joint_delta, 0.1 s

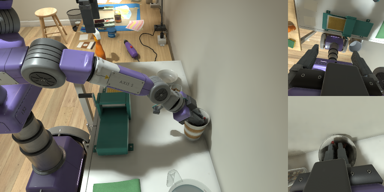R joints 1 76 -4 46 -37 15 29, 781 -163 96, 71 2 -71, -5 -99 -9, 14. L joints -31 25 -1 86 -17 79 34, 429 29 382, 0 0 -100, 0 -100 0, 94. Torso joints 280. Camera 574 -595 647, 2 71 -70, 100 -4 -2

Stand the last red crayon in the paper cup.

R494476502516502509498540 L500499500501500500500500
